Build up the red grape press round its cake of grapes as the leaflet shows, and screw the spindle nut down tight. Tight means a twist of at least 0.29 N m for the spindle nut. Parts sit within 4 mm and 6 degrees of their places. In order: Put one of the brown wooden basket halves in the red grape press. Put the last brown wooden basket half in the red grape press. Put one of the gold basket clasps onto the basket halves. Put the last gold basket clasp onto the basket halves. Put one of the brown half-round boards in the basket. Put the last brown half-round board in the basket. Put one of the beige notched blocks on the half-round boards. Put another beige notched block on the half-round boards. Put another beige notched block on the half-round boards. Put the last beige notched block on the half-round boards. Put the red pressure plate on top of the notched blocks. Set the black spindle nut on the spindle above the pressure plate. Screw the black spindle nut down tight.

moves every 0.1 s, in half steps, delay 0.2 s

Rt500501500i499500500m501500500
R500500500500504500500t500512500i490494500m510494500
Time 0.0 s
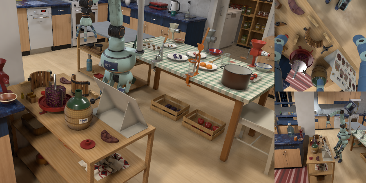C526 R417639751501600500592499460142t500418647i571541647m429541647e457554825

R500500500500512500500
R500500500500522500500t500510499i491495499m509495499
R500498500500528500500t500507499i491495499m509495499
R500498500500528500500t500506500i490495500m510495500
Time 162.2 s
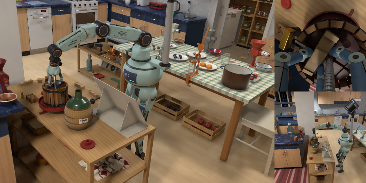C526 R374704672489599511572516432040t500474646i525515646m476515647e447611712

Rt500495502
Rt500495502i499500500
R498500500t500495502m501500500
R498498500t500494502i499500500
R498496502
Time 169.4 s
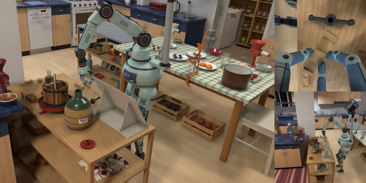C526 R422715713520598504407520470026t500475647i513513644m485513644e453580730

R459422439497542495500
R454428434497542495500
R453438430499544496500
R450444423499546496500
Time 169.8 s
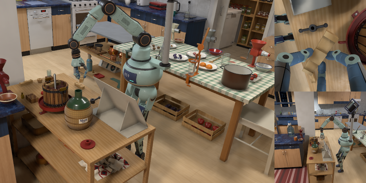C526 R414699701522597497403522497026t500475647i513513644m485513644e456577730

R447454418499544494500
R443462417497544493500
R441474415497544493500
R442480413497542493500
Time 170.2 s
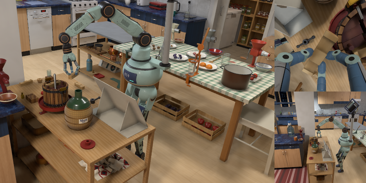C526 R402686681524596488410527533026t500475647i513513644m485513644e453583725

R445490416497538493500
R450500425499534494500
R464516446499526494500
R478532469499518496500
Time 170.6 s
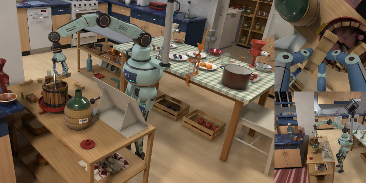C526 R391683665525595481423531555026t500475647i513513644m485513644e448596720

R480542498498510500500
R476546520498506500500
R477538526
R482528519
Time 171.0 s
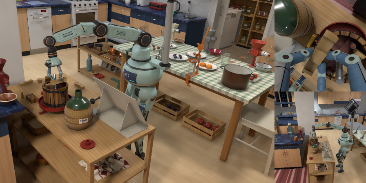C526 R386690660525594478431533564026t500475647i513513644m485513644e443612717

R490512510
R497504504500500502500
hold
hold
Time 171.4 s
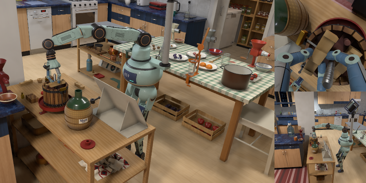C526 R382695663525594477432534565026t500475647i513513644m485513644e441618719

hold
R499504504
R499508506498498500500
R497508505
R496508507
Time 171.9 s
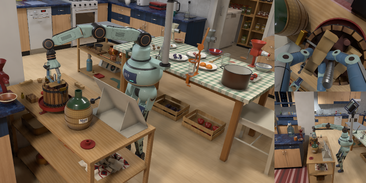C526 R382695664525594477431533565026t500475647i513513644m485513644e441617719

R497508505
R499510504
R500510502
R500510500
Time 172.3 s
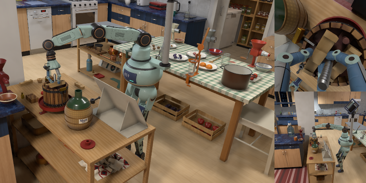C526 R382697665525594477431534564026t500475647i513513644m485513644e440618720

R502512498
R502512498
R500512500
R500510500
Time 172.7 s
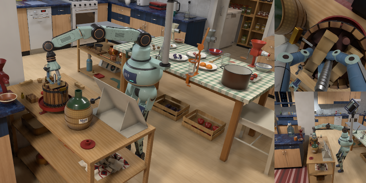C526 R382700665525594477431534564026t500475647i513513644m485513644e440619720

R500510500
R500510500
R500510500
R498506502
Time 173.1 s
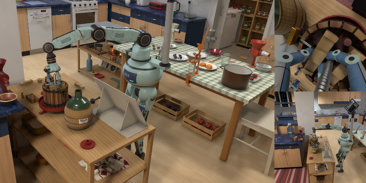C526 R382702665525594477431534564026t500475647i513513644m485513644e440621720

R498502502503500505500
R500500500510500510500
R505500495515498515500
R505500495513500515500
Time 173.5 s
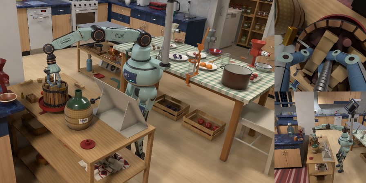C526 R381704665524595478430533564026t500475647i513513644m486513644e440621719

R505502497510500510500
R502506498507500505500
R500512498
R500500500500500500500
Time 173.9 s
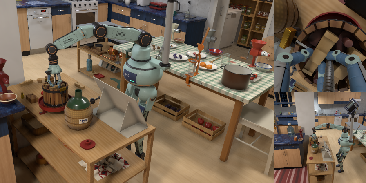C526 R382704665514598487428520566026t500475647i513513644m486513644e443615716

hold
hold
hold
hold
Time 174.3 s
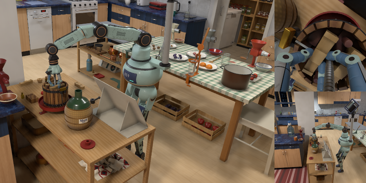C526 R382704665513598488427518566025t500476647i513513644m486513644e444614716

hold
Rt500510496i496494498m503494498
Rt500506498i501497500m499497500
Rt500499499i507501502m493500502
Rt500496499i511503502m490502502
Rt500495500i511502502m489502502
Ri510501501m491501501
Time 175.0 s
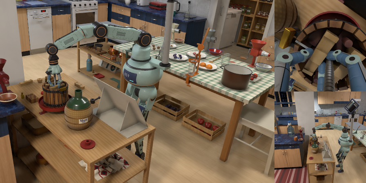C526 R382704665513598488427518566030t500475646i516514645m483514645e444614716

Rt500496501i505499501m495500501
R500500500t500495501i501499500m499499500
R498500502
Rt500495501
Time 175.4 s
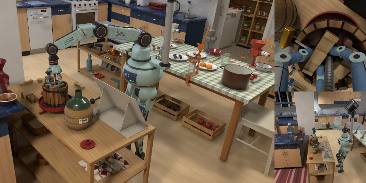C526 R382704665514598488427518566042t500473646i526515647m474515646e443614716

Rm501500500
R500498500t500496501
R500496500
R500494500
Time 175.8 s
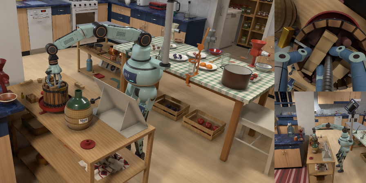C526 R382704665514598488428518566043t500471646i526515647m474514646e443615716

R500490498t500497501
R500486500t500501500
R500482500t500503500
R500480500
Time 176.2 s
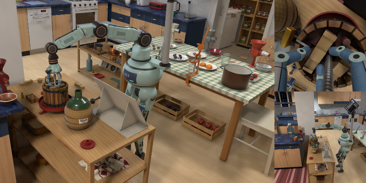C526 R382702665514598488427518566045t500468647i526515647m475514646e444614716

R500480500
hold
hold
hold
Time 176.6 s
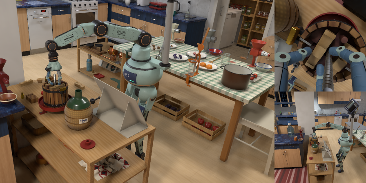C526 R382698665513598488427518566043t500471647i526515647m475514646e444611716

R500500500
R500494500t500493500i506504500m493504500
R500480500502502500500
R500460500502508500500i505503500m495503500
R500432498502516498500
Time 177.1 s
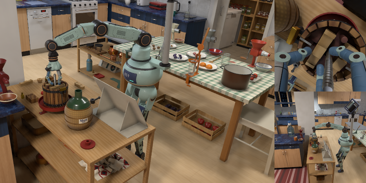C526 R382697665514598488427518566045t500469647i527515647m474515646e444611716

R500414500502522498500
R500408500502526498500
R503414507502528498500
R506442520502528498500
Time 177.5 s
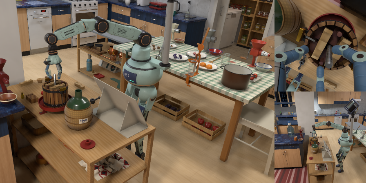C526 R382684665513598488435517574056t500464647i531518647m469518646e446604717

R509472536502528498500
R511510555502526498500
R516538573502528498500
R518552583502530498500
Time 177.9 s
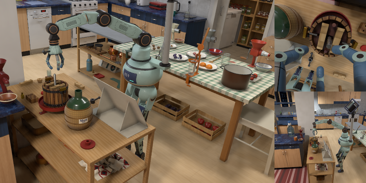C526 R383671671510599487455516588056t500464647i531518647m469518646e450590723

R519556587502532498500
R521560592502532498500
R521560592502532498500
R521560590503532496500
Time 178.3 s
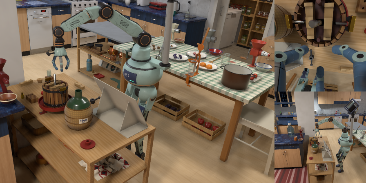C526 R387683689509599486478516596057t500464647i531518647m469518646e452581731

R521560590503532496500
R519560591502532498500
R519558589502532498500
R521560590502532498500
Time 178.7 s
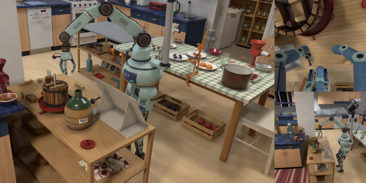C526 R391695707507599485499515599057t500464647i531518647m469518646e451579737

R521560590502532498500
R521560592502532498500
R521560592502532498500
R519560589502532498500
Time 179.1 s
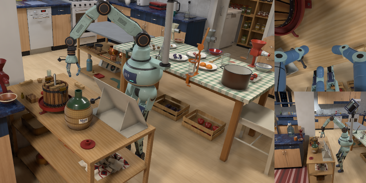C526 R395710730505599485527513595057t500464647i531518647m469518646e446581749

R519560589502532498500
R521560590502532498500
R520558585502530498500
R518558575500526498500
